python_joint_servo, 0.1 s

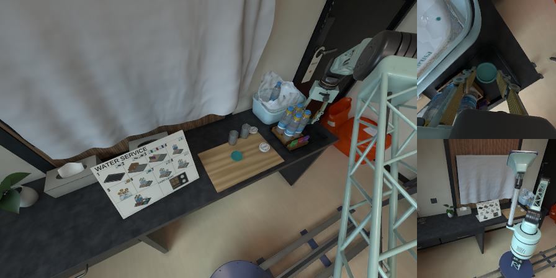R joints -2 67 54 0 59 -3, 1068 34 86, -1 0 -100, 8 -100 0, 67. Torso joints 124. Base. Camera 49 245 819, 58 30 -76, 46 -89 0
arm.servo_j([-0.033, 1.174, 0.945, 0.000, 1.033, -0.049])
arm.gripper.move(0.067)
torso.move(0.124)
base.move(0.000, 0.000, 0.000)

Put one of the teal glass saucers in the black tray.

arm.servo_j([-0.033, 1.193, 0.961, -0.001, 0.988, -0.049])
arm.gripper.move(0.063)
